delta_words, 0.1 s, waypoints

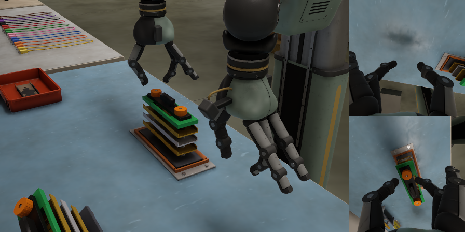R -49 323 858, 0 100 -1, 97 0 26, 34, tips 0 -27 144, 23 86 141, 0 25 146, -23 90 139. L 103 340 528, 0 100 0, -64 0 77, 44, tips 0 32 145, 23 -103 129, 0 -30 147, -23 -101 131. Base. Camera 488, -1 45 90, 100 1 0

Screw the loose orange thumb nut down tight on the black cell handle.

R left 40 up 30 away 61 tipaway 0 open 11t500495500i500516488m500506500r500506495 L right 0 open 1t500500500i500501501m500500500r500498498 B500500500
